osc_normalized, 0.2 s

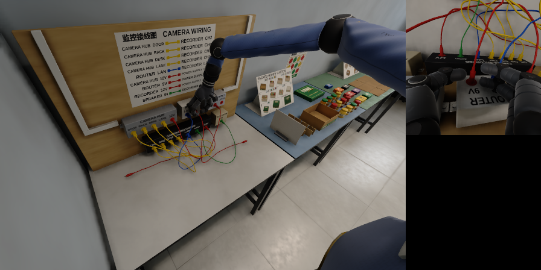R 892 -391 220, 13 19 -97, 7 98 20, 25, tips 0 -25 159, 15 23 160, -15 23 160. Base. Camera 288 185 822, 51 -53 -68, -68 -73 6

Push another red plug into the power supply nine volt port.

[-0.073, -0.068, 0.111, -0.012, 0.005, -0.069, 0.69, 0.000, 0.000, 0.000, 0.000, 0.000, 0.000, 0.000, 0.000, 0.000, 0.000, 0.000, 0.000]
